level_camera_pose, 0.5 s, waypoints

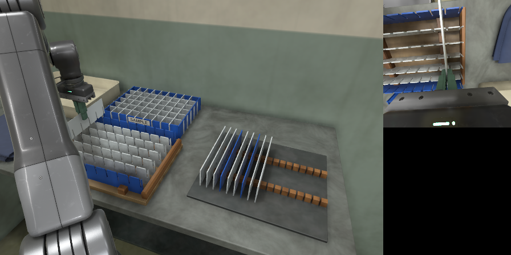R -386 481 781, 0 100 0, -94 0 34, 2. Base. Camera 630, 0 56 83, 100 0 0
R403620445500600500406500534002 B500500500

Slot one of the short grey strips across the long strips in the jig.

R401621446500600500406500534000
